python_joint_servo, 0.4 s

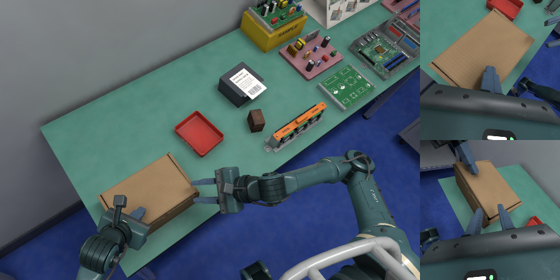R joints 57 40 -63 131 -136 62 2, 434 -4 148, 53 63 -57, 84 -30 45, 34. L joints 41 50 -33 120 -108 76 -4, 466 150 121, 38 -53 -76, -82 -58 0, 0. Torso joints 374. Base. Camera 224 169 970, 35 -30 -89, -52 -85 9
right.servo_j([1.002, 0.700, -1.095, 2.280, -2.368, 1.074, 0.029])
right.gripper.move(0.034)
left.servo_j([0.710, 0.864, -0.578, 2.097, -1.877, 1.326, -0.073])
left.gripper.move(0.000)
torso.move(0.374)
base.move(0.000, 0.000, 0.000)

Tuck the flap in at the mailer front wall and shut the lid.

right.servo_j([1.133, 0.911, -1.113, 2.153, -2.076, 1.062, -0.355])
right.gripper.move(0.051)
left.servo_j([0.675, 0.868, -0.589, 2.096, -1.898, 1.296, -0.085])
left.gripper.move(0.001)
